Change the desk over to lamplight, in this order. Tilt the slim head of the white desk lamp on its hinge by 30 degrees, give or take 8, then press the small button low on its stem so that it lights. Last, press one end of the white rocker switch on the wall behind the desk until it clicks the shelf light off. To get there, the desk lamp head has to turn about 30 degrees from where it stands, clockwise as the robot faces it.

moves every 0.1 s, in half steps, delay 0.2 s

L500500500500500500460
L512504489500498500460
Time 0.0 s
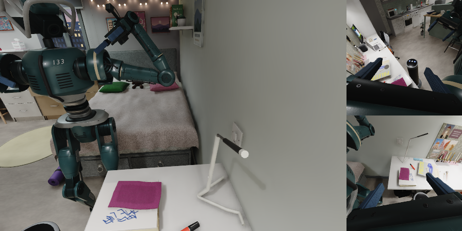C527 R357533379587550495513467406110e272572379 L432511420463541416425539553110e491553457

L532510471502494499460
L555520451503490498460
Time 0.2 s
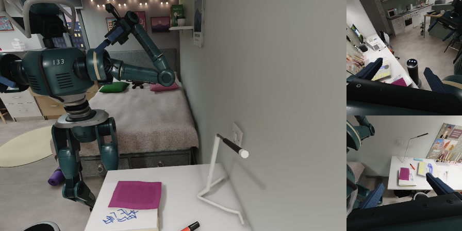C527 R357533379587550495513467406110e272572379 L432511420463541416425539553104e491553457

L571528435503486498462
L581530427503484498500e484552504
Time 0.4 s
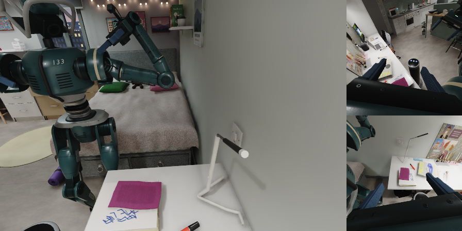C527 R357533379587550494513467406110e272572379 L436512416465541416423539551086e490555456

L586534424505482497500e483546507
L588534423505480497500e485540502
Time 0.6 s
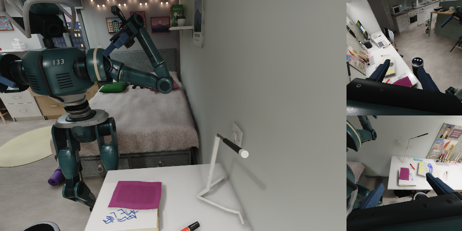C527 R357533379587550494513467406110e272572379 L444515409470542415421539548068e489561454

L586536424505478497500
L586538424504478495500
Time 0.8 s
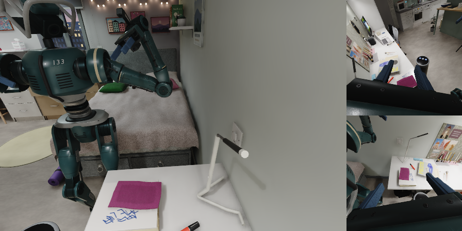C527 R357533379587550494513467406110e272572379 L453519401475544414419539543053e487566455

L586538424504478495500
L587538426505476497500
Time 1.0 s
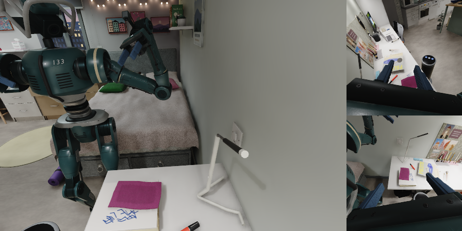C527 R357533379587550494513467406110e272572379 L462522393482546413416539538053e486569454

L587538426505474497500
L587540426506474494500
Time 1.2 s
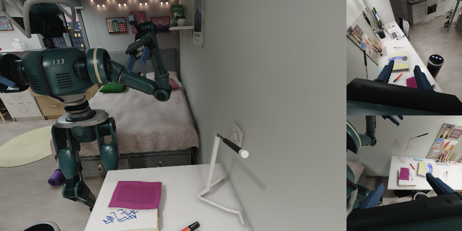C527 R357533379587550494513467406110e272572379 L471526385489548413414539532053e485571455

L585540427506474494500
L585542427506474494500
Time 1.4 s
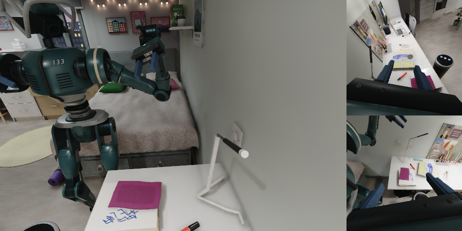C527 R357533379587550494513467406110e272572379 L477529380495549413412539527053e485572456

L586542429504474495500
L584544430504472495500
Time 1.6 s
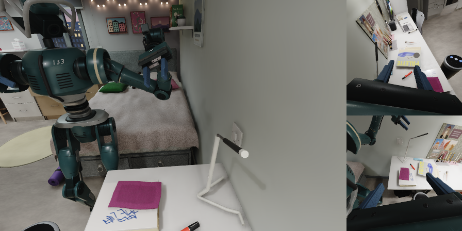C527 R357533379587550494513467406110e272572379 L488535370506552415410540519053e485570457

L584542430504472495500
L582542429506472494500
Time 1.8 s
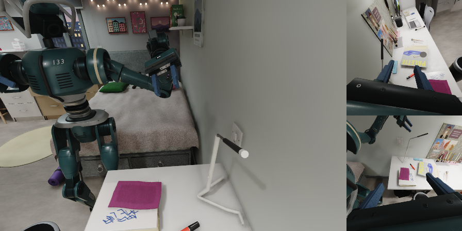C527 R357533379587550494513467406110e272572379 L497539362514554417409541511053e486568457

L581542432506470494500e516446475
L579542437504470495500
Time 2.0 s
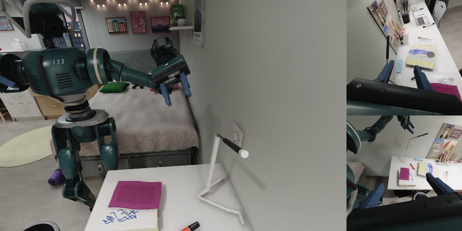C527 R357533379587550494513467406110e272572379 L506544355523555420409542503053e488564457

L577540441505472497500
L565536448505476497500
